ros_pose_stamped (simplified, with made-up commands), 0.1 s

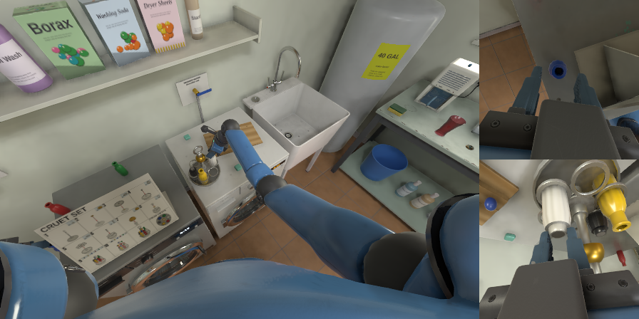R 646 96 176, 11 49 -87, -97 23 1, 24. L 282 748 159, 40 2 -92, 3 -100 -1, 48. Base. Camera 102 -6 904, 56 -5 -83, -8 -100 0
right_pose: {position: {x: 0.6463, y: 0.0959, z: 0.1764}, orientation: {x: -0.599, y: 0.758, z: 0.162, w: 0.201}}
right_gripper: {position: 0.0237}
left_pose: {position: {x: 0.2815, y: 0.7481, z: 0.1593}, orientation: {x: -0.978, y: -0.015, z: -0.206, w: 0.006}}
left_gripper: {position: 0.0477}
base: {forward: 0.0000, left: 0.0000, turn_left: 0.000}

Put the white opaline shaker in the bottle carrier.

right_pose: {position: {x: 0.6460, y: 0.0956, z: 0.1545}, orientation: {x: -0.599, y: 0.758, z: 0.162, w: 0.202}}
right_gripper: {position: 0.0014}
left_pose: {position: {x: 0.2813, y: 0.7480, z: 0.1594}, orientation: {x: -0.978, y: -0.015, z: -0.206, w: 0.006}}
base: {forward: 0.0000, left: -0.0001, turn_left: 0.000}
